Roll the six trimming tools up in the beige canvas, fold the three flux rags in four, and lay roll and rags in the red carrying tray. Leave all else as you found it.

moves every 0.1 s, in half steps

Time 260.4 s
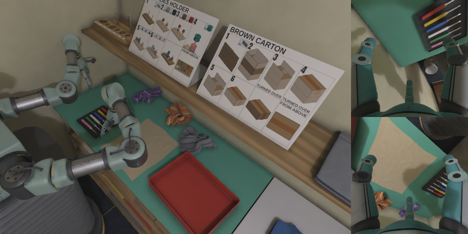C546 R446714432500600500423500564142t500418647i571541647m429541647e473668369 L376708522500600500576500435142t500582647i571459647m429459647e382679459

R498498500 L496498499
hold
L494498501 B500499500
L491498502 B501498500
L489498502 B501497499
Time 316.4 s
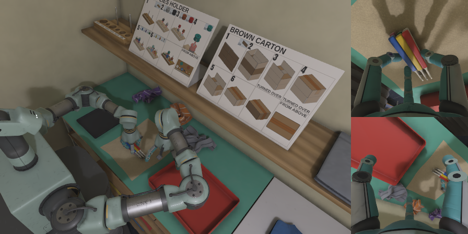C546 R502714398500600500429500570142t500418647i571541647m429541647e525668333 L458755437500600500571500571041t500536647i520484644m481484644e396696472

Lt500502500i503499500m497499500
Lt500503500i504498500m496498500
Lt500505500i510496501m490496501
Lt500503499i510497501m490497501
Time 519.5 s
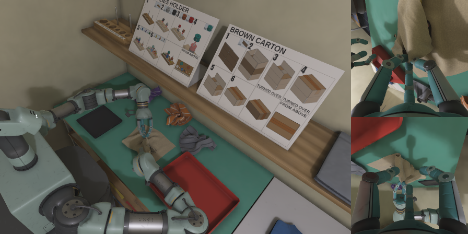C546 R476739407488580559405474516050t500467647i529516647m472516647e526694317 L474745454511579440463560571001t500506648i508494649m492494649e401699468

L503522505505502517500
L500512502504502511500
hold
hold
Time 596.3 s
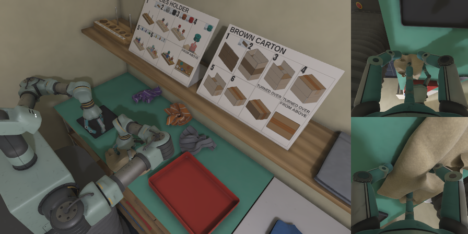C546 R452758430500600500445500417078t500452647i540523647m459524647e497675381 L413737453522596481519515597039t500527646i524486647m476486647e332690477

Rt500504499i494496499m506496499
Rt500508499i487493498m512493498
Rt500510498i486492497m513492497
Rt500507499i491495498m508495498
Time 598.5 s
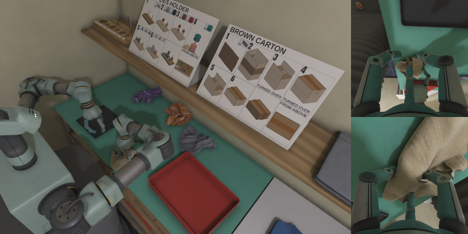C546 R452757430500600500445500417042t500463647i519517644m482516644e497675381 L413737453522596481519515597039t500527646i524486647m476486647e332690477

R500486498
R500482498t500518496i492489496m506490497
R502478498t500519495
R502476500i493490496m505491497
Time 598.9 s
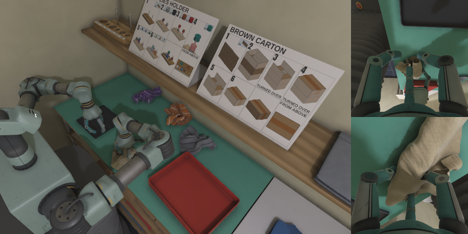C546 R452755430500600500445500416035t500466647i515514644m485515643e498673381 L413737453522596481519515597039t500527646i524486647m476486647e332690477

R504472501t500519495i493490496m505490497
R504470501i493491496m505491497
R507468504503500496500t500516495i493491496m505492497
R511464504507502495500t500516495i493491496
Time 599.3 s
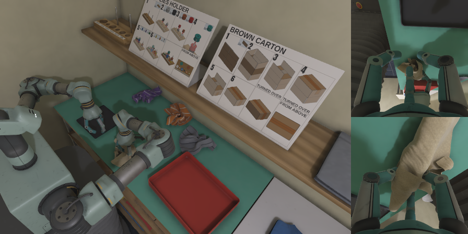C546 R453751431501600501445501416028t500469647i513512643m488512642e498670381 L413737453522596481519515597039t500527646i524486647m476486647e332690477

R517462508512504492500i493491496m505492497
R523458509515506489500t500516494
R527458510517506485500
R529458510520508484500
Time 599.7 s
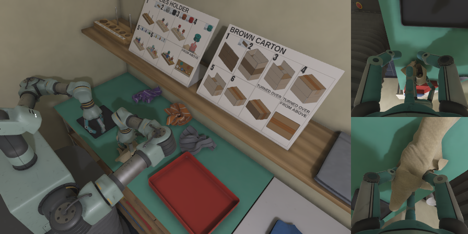C546 R457745433507599509443511419027t500469647i513512643m488512642e499665379 L413737453522596481519515597039t500527646i524486647m476486647e332690477

R531462510522508484500t500516495
R531466510522508484500t500516495
R531470508520506484500
R529474508519504486500i493491496
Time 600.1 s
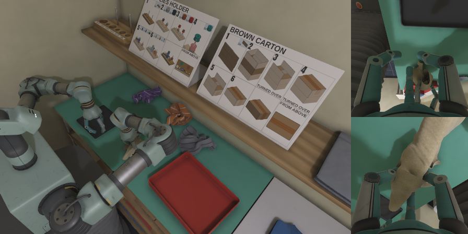C546 R462740435515597518441524423026t500470647i512512643m489512642e500660377 L413737453522596481519515597039t500527646i524486647m476486647e332690477

R529476508517504485500t500516494m504492497
R529478506517504487500
R531478507517504485500
R532480505519504486500
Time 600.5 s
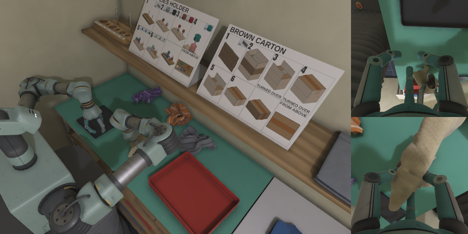C546 R467736437524593528442537427026t500470647i512512643m489512642e501657375 L413737453522596481519515597039t500527646i524486647m476486647e332690477

R532482505519502486500
R532484503519502486500
R532486503519502486500e506488489
R532488503519502488500e506490489
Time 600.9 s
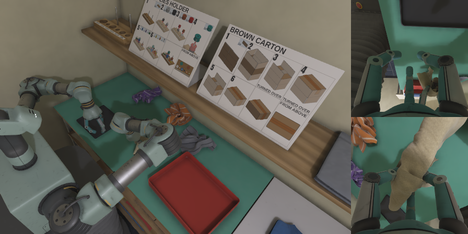C546 R473734438532587538445549433026t500470647i512512643m489512642e502655373 L413737453522596481519515597039t500527646i524486647m476486647e332690477

R528490502517502489500
R522492501512502490500
hold
R506496499505500497500
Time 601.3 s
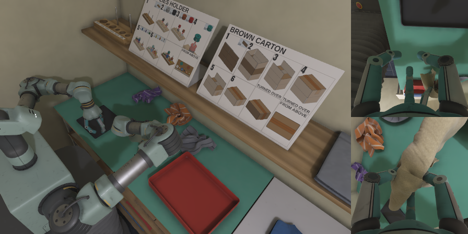C546 R477733439536583543447556437026t500470647i512512643m489512642e502653372 L413737453522596481519515597039t500527646i524486647m476486647e332690477

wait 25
R501496496
hold
hold
hold
hold
hold
R503490495500504500500
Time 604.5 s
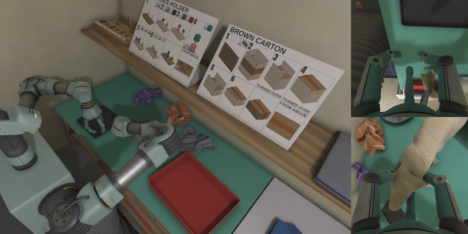C546 R477733439536582544447557437026t500470647i512512643m489512642e503653371 L413737453522596481519515597039t500527646i524486647m476486647e332690477

R510480490500506500500
R517468485500510500500
R525460479500512500500
R532458474500514500500
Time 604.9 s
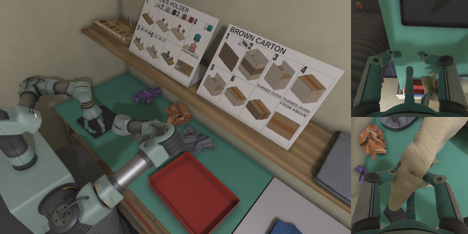C546 R479730438538582542444557439026t500470647i512512643m489512642e503651369 L413737453522596481519515597039t500527646i524486647m476486647e332690477

R539460471500514500500
R541466470500510500500
R546472467500508500500
R549478461m505492497
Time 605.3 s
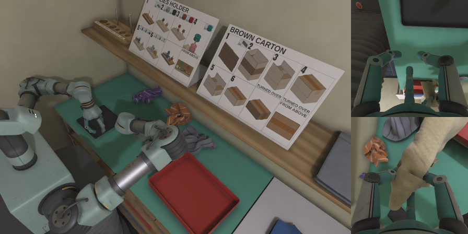C546 R486724433541582539440557443026t500470647i512512643m489512642e506647363 L413737453522596481519515597039t500527646i524486647m476486647e332690477

R556482457
R561486451
R568486447e538496426
R571488443e537496420
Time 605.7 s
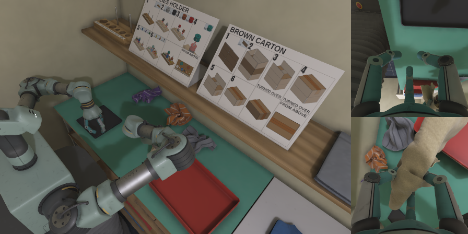C546 R495722426541582539440557444026t500470647i512512643m489512642e512646353 L413737453522596481519515597039t500527646i524486647m476486647e332690477

R576488440e536500414
R576490438e535506411
R578490439e534508407
R578492439e529510408
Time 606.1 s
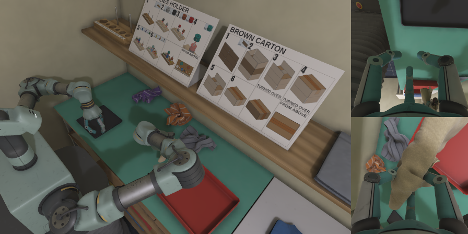C546 R508721417541582539440557444026t500470647i512512643m489512642e518646338 L413737453522596481519515597039t500527646i524486647m476486647e332690477

R576494438e525512409
R573494442e520514414 L500498498
R569496445e517514420
R566498448e513516427
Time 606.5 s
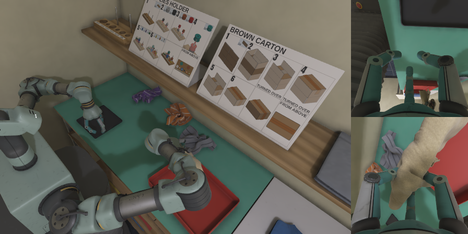C546 R520720407541582539440557444026t500470647i512512643m489512642e522648323 L413737453522596481519515597039t500527646i524486647m476486647e332690477

R564502450t500517494e510518431
R563508452e510522435
R563512452e507524438
R558516457i493490496
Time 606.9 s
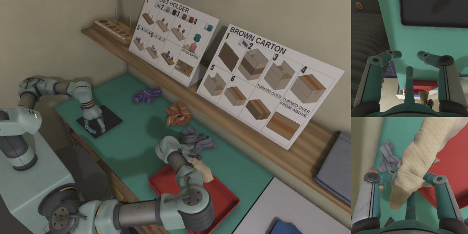C546 R530721400541582539440557444026t500470647i512513643m489512642e523651312 L413737453522596481519515597039t500527646i524486647m476486647e332690477

R551520460
R535522470
R523524480
R508530489
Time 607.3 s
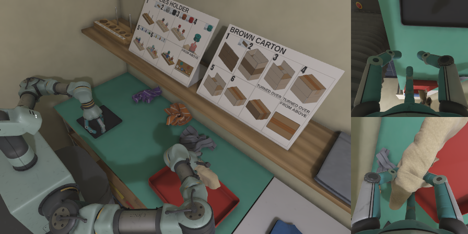C546 R537725394541582539440557444026t500470647i512513643m489512642e524655305 L413737453522596481519515597039t500527646i524486647m476486647e332691477

R501534494
R495540493
R493540492
R490540490
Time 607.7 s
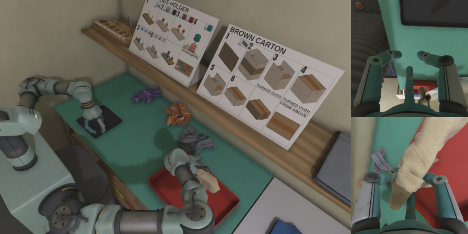C546 R538732394541582539440557444026t500470647i512513643m489512642e525659305 L413737453522596481519515597039t500527646i524486647m476486647e332691477

R490538490
R488532489e503514507
R486526487
R481520484500500502500
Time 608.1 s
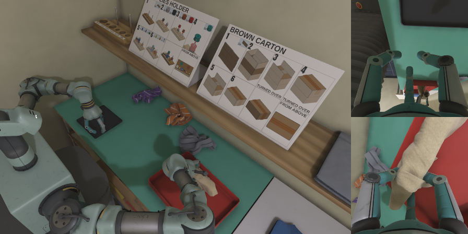C546 R536738392541582539440557444026t500470647i512513643m489512642e525662305 L413737453522596481519515597039t500527646i524486647m476486647e332691477

R477516481497500504500
R476514477
R475512474495500505500
R475512474495500505500
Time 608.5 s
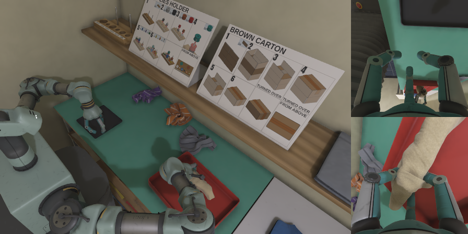C546 R532741389540584538439555443026t500470647i512513643m489512642e525663304 L413737453522596481519515597039t500527646i524486647m476486647e332691477

R474512476495500505500
R474514476492500507500
R476514477492500509500
R476514477490500510500
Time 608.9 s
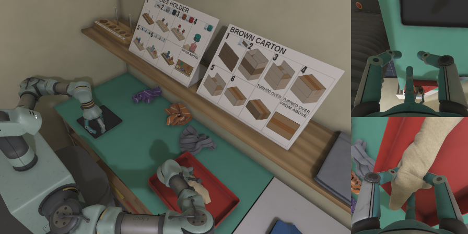C546 R529744385537586535437550441026t500470647i512513643m489512642e525664303 L413737453522596481519515597039t500527646i524486647m476486647e332691477

R476514479489500512500
R476514479487500512500e504510501
R478514479487500514500
R478514479487500514500
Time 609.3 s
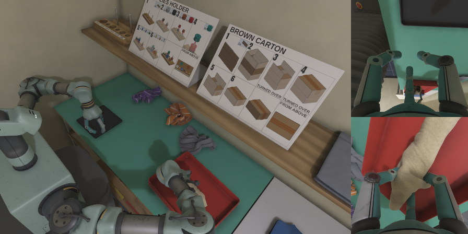C546 R525746382531591529434542438026t500470647i512513643m489512642e525665303 L413737453522596481519515597039t500527646i524486647m476486647e332690477

R480514479487500516500
R480514479487500516500
R479512481487500516500
R479512481485498515500
